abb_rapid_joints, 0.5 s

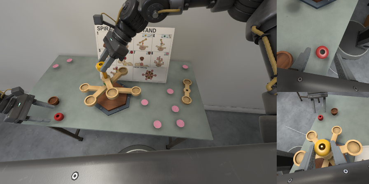R joints 113 10 -105 95 -28 34 -93, 461 120 977, -26 66 -71, 93 37 0, 36. L joints 121 90 -127 124 -61 23 -135, 348 397 803, 7 -57 -82, -99 -12 0, 58. Torso joints 585. Base. Head -4 55. Camera 122 -4 1269, 57 -4 -82, -6 -100 0
T_ROB_R: MoveAbsJ [112.7,9.6,-105.1,94.6,-27.8,34.1,-93.1], vmax, fine, tool0;
T_ROB_R: g_MoveTo 36.0;
T_ROB_L: MoveAbsJ [120.8,90.3,-126.7,123.8,-61.3,22.7,-135.4], vmax, fine, tool0;
T_ROB_L: g_MoveTo 58.4;
Set_torso [584.9];
Set_base [0.0,0.0,0.0];
Set_head [-3.5,55.4];

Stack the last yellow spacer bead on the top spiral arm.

T_ROB_R: MoveAbsJ [108.9,9.0,-109.2,95.6,-24.9,30.0,-95.6], vmax, fine, tool0;
T_ROB_R: g_MoveTo 0.8;
Set_base [-0.1,0.0,0.0];
Set_head [-3.3,55.3];
